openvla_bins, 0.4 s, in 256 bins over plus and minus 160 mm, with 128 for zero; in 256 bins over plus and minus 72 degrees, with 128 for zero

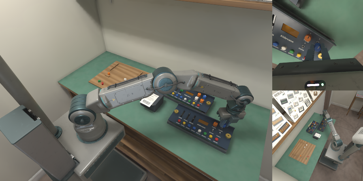R 473 182 829, 6 72 70, 100 -5 -3, 19. Base. Camera 820, -6 -72 -69

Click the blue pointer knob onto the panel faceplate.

128 131 131 128 128 128 0 128 128 128
